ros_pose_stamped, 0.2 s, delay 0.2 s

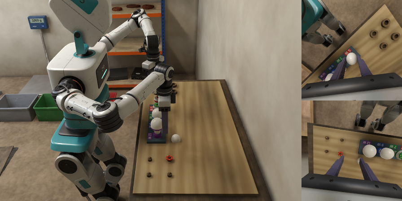R 449 -199 150, 0 0 -100, -6 100 0, 63. L 372 130 148, 0 0 -100, 52 86 0, 43. Base. Camera 518 -1183 900, -11 84 -53, 99 10 -4
right_pose: {position: {x: 0.4488, y: -0.1993, z: 0.1495}, orientation: {x: -0.030, y: 1.000, z: -0.001, w: 0.001}}
right_gripper: {position: 0.0632}
left_pose: {position: {x: 0.3719, y: 0.1304, z: 0.1485}, orientation: {x: 0.268, y: 0.963, z: 0.001, w: 0.000}}
left_gripper: {position: 0.0425}
base: {forward: 0.0000, left: 0.0000, turn_left: 0.000}

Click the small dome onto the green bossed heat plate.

right_pose: {position: {x: 0.4677, y: -0.2621, z: 0.0935}, orientation: {x: -0.030, y: 1.000, z: -0.003, w: 0.001}}
left_pose: {position: {x: 0.3887, y: 0.0647, z: 0.1487}, orientation: {x: 0.269, y: 0.963, z: -0.001, w: 0.002}}
left_gripper: {position: 0.0345}
base: {forward: -0.0002, left: 0.0000, turn_left: 0.000}
